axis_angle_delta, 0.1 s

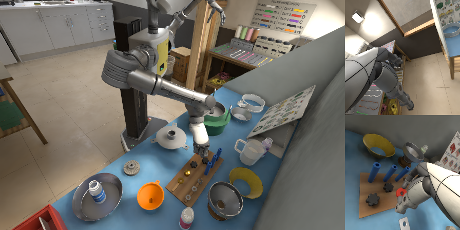R 497 -531 853, 1 1 -100, 49 -87 0, 12, tips 16 30 122, 18 70 124, 7 48 70, -11 45 62. L 385 554 1197, 0 0 -100, -100 0 0, 104, tips 9 10 133, 25 -112 135, 7 -113 135, -11 -113 131. Base. Camera 473 -1026 1464, -18 74 -65, 95 29 7

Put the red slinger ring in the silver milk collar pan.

right position: 0.0 0.0 4.0; rotation: 0.13 0.08 -0.99 3.8; gripper: 0.0; thumb: 0.1 0.5 -0.1; index: 0.1 -0.4 -0.1; middle: 0.0 -0.1 0.1; ring: 0.0 0.0 0.0
left position: -0.1 0.0 0.0; rotation: -0.05 -1.00 -0.02 0.1
base: 0.0 0.0 0.0
